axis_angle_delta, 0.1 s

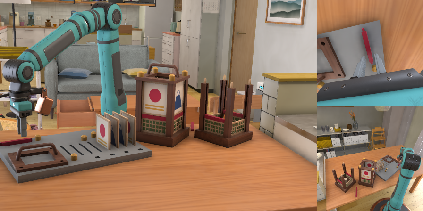R 391 -488 65, 0 1 -100, -99 -13 -1, 26. Camera 1846 -696 519, -86 45 -24, 46 89 3

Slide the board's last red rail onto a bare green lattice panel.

position: 0.1 0.2 0.1
